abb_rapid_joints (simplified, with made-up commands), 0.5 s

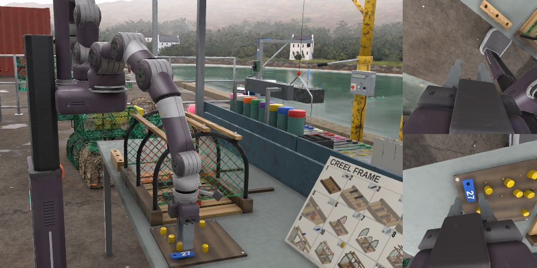R joints 77 77 27 47 2 31 106, 166 -631 63, 1 4 -100, 9 100 4, 40. L joints 95 -5 19 119 0 48 -80, 36 468 470, 0 1 -100, 25 -97 -1, 40. Torso joints 881. Base. Camera -242 -1592 591, 41 88 -21, 91 -42 2
T_ROB_R: MoveAbsJ [77.0,77.3,26.8,47.1,2.0,30.8,106.3], v10, fine, tool0;
T_ROB_R: g_MoveTo 40.4;
T_ROB_L: MoveAbsJ [94.9,-5.3,18.9,118.6,0.2,47.6,-80.3], v10, fine, tool0;
T_ROB_L: g_MoveTo 40.1;
Set_torso [881.3];
Set_base [0.0,0.0,0.0];

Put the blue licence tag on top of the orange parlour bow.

T_ROB_R: MoveAbsJ [76.1,84.8,25.1,42.2,-0.3,28.3,109.2], v80, fine, tool0;
T_ROB_L: MoveAbsJ [94.9,-5.3,18.9,118.5,0.2,47.5,-80.3], v10, fine, tool0;
Set_base [0.1,-0.3,0.0];
